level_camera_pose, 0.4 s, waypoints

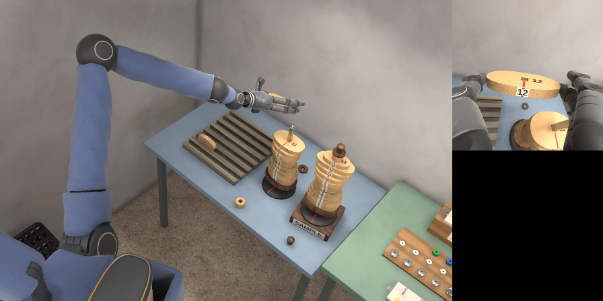R 304 1260 1461, 76 41 50, 63 -28 -72, 146, tips 0 -88 174, 15 88 178, -15 73 178. Base. Camera 1645, 5 73 68, 100 -7 0
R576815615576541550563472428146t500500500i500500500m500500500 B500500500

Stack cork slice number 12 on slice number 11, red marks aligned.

R586804596576514563565483426131t500505502m500492501
